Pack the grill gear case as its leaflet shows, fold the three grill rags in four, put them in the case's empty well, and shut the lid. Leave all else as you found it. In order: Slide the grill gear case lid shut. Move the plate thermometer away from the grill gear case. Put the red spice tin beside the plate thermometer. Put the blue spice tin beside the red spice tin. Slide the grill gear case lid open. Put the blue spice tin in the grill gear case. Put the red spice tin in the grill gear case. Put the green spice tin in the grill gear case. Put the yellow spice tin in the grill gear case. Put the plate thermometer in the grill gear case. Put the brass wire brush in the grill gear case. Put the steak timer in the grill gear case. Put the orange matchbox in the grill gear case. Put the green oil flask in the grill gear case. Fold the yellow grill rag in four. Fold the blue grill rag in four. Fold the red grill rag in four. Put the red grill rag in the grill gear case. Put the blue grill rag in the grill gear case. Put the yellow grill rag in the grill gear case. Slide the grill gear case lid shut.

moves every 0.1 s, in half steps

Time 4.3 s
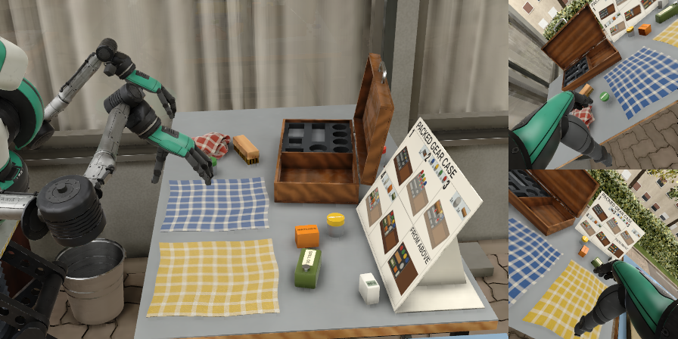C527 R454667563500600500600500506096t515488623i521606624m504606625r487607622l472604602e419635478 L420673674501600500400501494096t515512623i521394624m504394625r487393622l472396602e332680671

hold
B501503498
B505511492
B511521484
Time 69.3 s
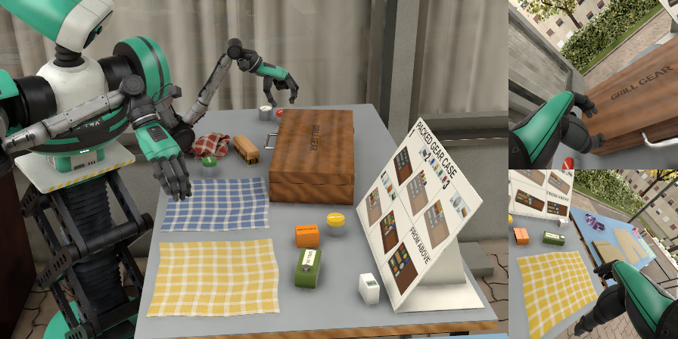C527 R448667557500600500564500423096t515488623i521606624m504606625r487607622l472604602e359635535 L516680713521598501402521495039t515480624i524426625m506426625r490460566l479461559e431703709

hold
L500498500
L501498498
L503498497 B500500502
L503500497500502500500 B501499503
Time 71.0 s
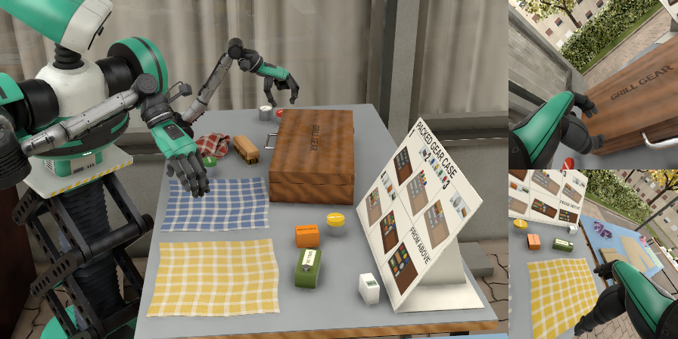C527 R457667559500600500571500430096t515488623i521606624m504606625r487607622l472604602e370635529 L517680713520598502402520496041t515481624i524426625m506425625r490460567l479461560e430702710

L518498475499508497500 B505494519
L519498473499508497500 B506494521
L521500472500508500500 B506494522
L521500472500510500500 B507494523
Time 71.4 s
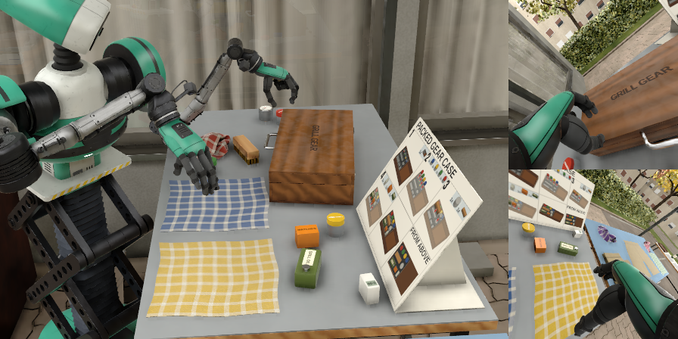C527 R462667561500600500575500434096t515488623i521606624m504606625r487607622l472604602e376635526 L517679712521598502402521495041t515481624i524426625m506425625r490460567l479461560e429701710

L522500470500510500500 B507494523
L522500470500510500500e512492507 B507494524
L522500468500510500500 B506493524
L522498468500510500500 B507493525
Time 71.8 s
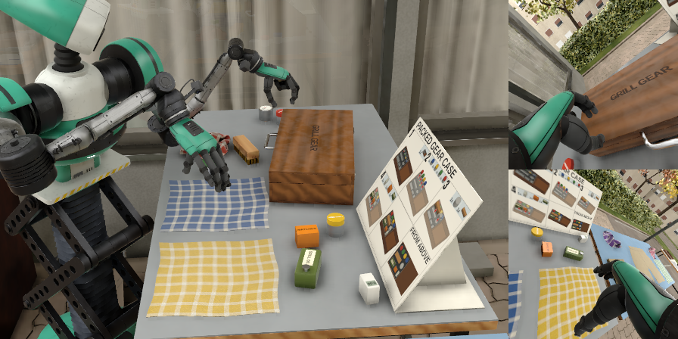C527 R467667564500600500580500440096t515488623i521606624m504606625r487607622l472604602e385635523 L517680712520598502402521496041t515481624i524426625m506425625r490460567l479461560e427700712

L522498468498510499500 B507493525
L522498468498510499500 B508493526
L525502467500510500500 B507493526
L525500467500510500500 B508493526
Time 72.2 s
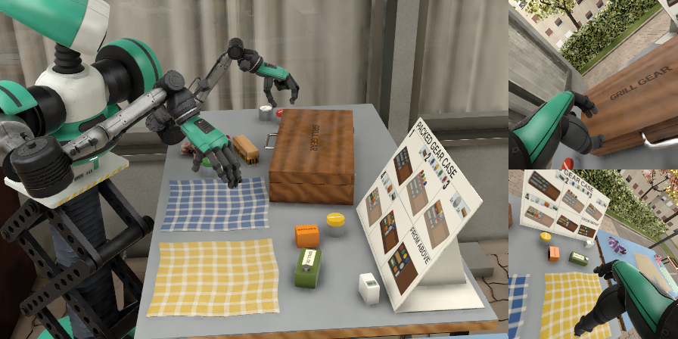C527 R473667567500600500584501446096t515488623i521606624m504606625r487607622l472604602e394635520 L517680712520598502402520496041t515481624i524426625m506425625r490460567l479461560e426699712

L525498467501510498500 B507493526
L522498468499510497500 B508492527
L523500466500512500500 B507492526
L523500466500512500500 B508493526
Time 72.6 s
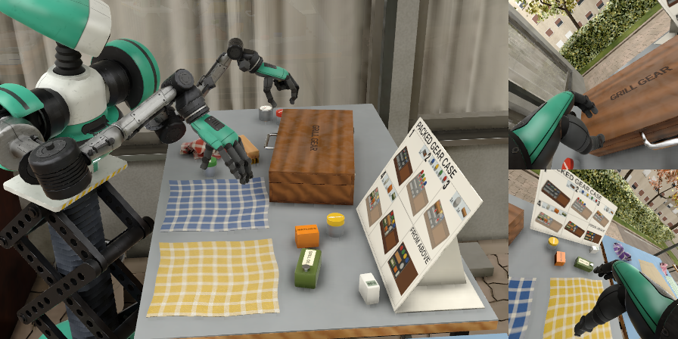C527 R479667571500600500588500452096t515488623i521606624m504606625r487607622l472604602e403635518 L517679712520598502402520496041t515481624i524426625m506425625r490460567l479461560e424697712

L523500466500510500500 B507493526
L524500468498510499500 B508493526
L522500468498510499500 B507493525
L522498468500510500500 B507493525
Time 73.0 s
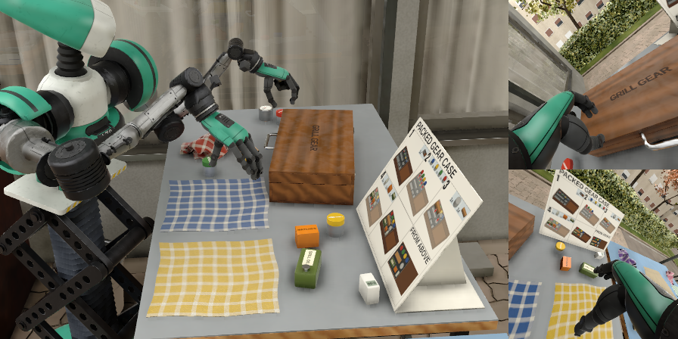C527 R484667575500600500591500459096t515488623i521606624m504606625r487607622l472604602e412635516 L517680712521598501402521496041t515481624i524426625m506425625r490460567l479461560e423696713

L522498470500510500500 B507493524
L522498470501510498500 B507493524
L522500470501510498500 B507494523
L521500472500508500500 B506494522
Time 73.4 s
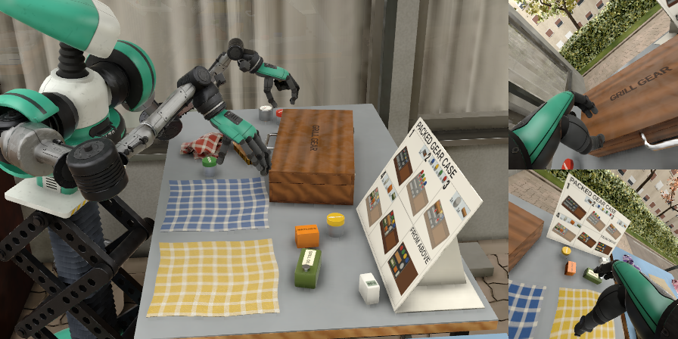C527 R488667579500600500594500465096t515488623i521606624m504606625r487607622l472604602e421635516 L517679712521598502402521496041t515481624i524426625m506425625r490460567l479461560e422695713

L518500475500508500500 B506494521
L518500475498508499500 B506494521
L516498474498508499500 B506495520
L517500476500508500500 B505495518
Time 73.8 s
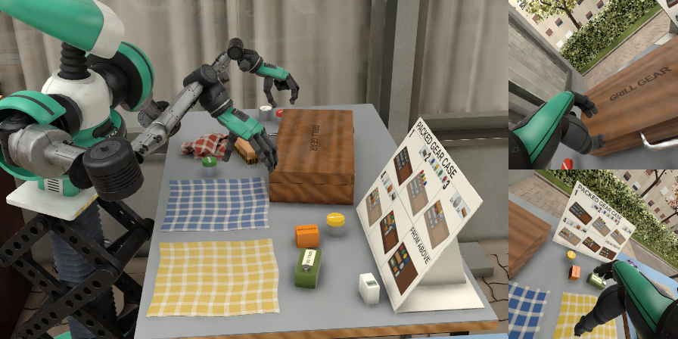C527 R492667583500600500596500470096t515488623i521606624m504606625r487607622l472604602e429635516 L517679712520598501402521496041t515481624i524426625m506425625r490460567l479461560e421693713

L516500480500506500500 B505495517
L514498480500506500500 B505495516
L514498480500506500500 B504496515
L513500481500506500500 B503496514
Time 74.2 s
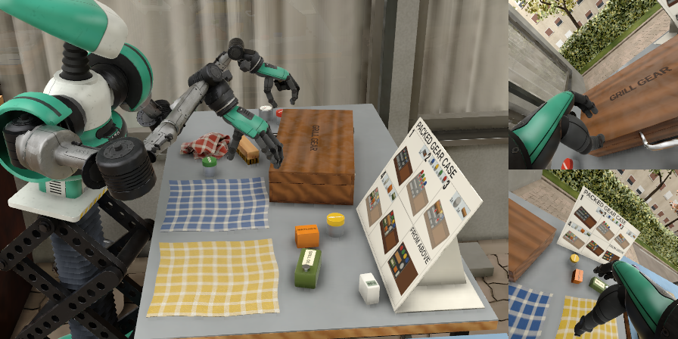C527 R495667586500600500597501475096t515488623i521606624m504606625r487607622l472604602e435635516 L517679712520598502402520496041t515481624i524426625m506425625r490460567l479461560e420692713

L510500484499506497500 B503497513
L509498486 B503497512
L509498488500504500500 B503497510
L508500490 B503497508
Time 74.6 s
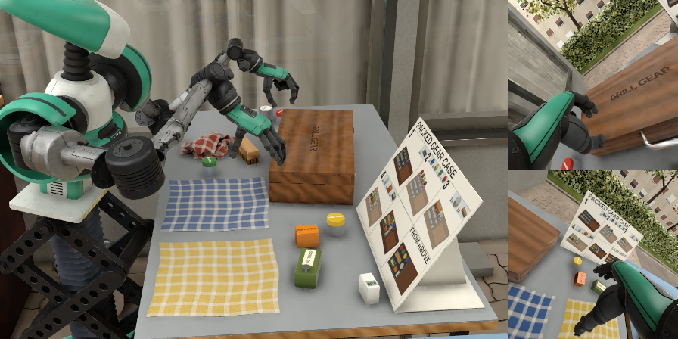C527 R496667588500600500598500478096t515488623i521606624m504606625r487607622l472604602e439635516 L516679712521598501402521496041t515481624i524426625m506425625r490460567l479461560e419692713

L506500489500504500500 B502498507
L505498493 B502499506
L503498497 B501499504
B501499503
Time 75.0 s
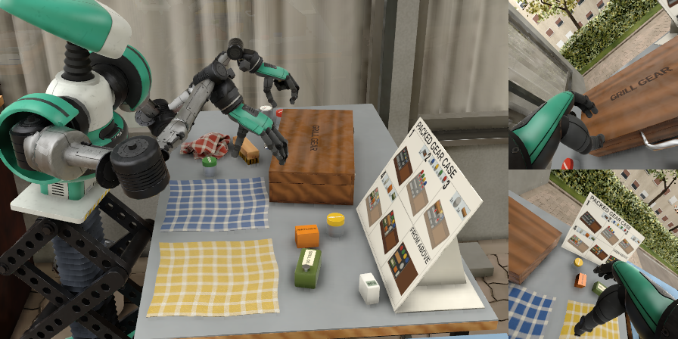C527 R497667589500600500598500479096t515488623i521606624m504606625r487607622l472604602e441635516 L517679712521598501402521495041t515481624i524426625m506425625r490460567l479461560e419691713

L501500498
hold
L501500498
hold
hold
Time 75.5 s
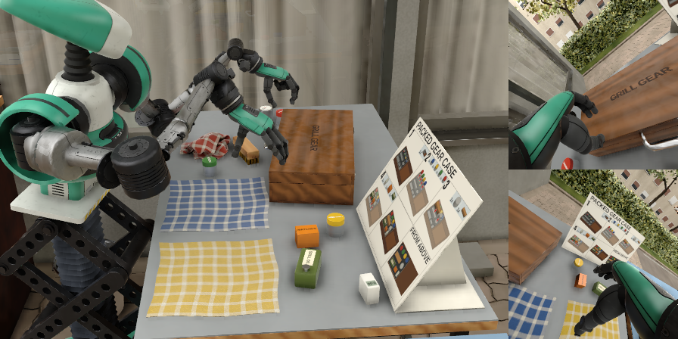C527 R497667589500600500598500479096t515488623i521606624m504606625r487607622l472604602e441635516 L517679712521598501402521495041t515481624i524426625m506425625r490460567l479461560e419691713

hold
Le494492511
Le477472534
L499500502e465454553
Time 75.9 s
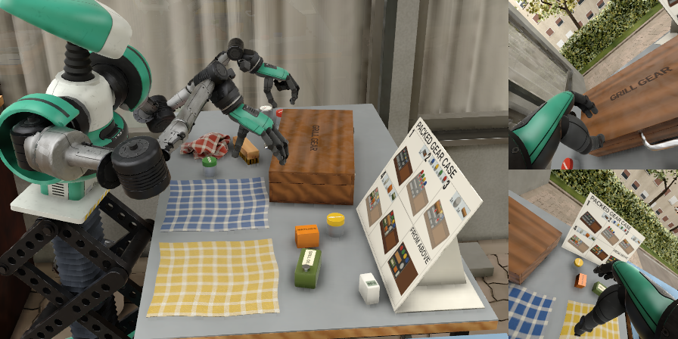C527 R497667589500600500598501479096t515488623i521606624m504606625r487607622l472604602e441635516 L517679712521598501402521495041t515481624i524426625m506425625r490460567l479461560e417689716

Le462442558
L497500501e464438553
Le468434548
Le472436541
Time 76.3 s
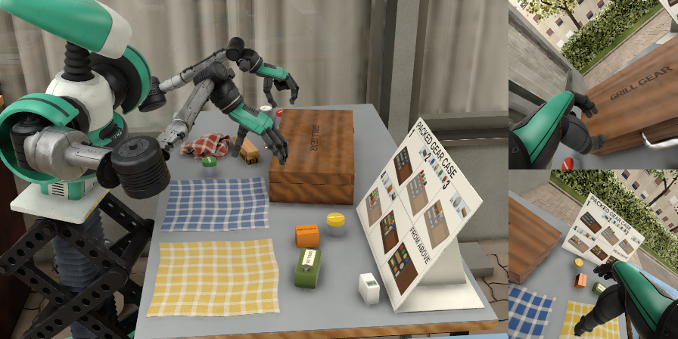C527 R497667589500600500598500479096t515488623i521606624m504606625r487607622l472604602e441635517 L517679712521598501402521495041t515481624i524426625m506425625r490460567l479461560e409677727

Le476436536
Le481438529
L499498502e482438525
Le484446520
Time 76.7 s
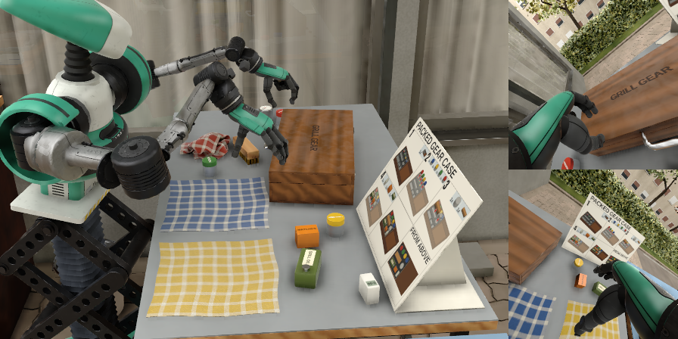C527 R497667589500600500598500479096t515488623i521606624m504606625r487607622l472604602e441635516 L517679712521598501402521496041t515481624i524426625m506425625r490460567l479461560e405664733

Le490450516
Le493450512
L500500500500498500500e494452511
Le493460508
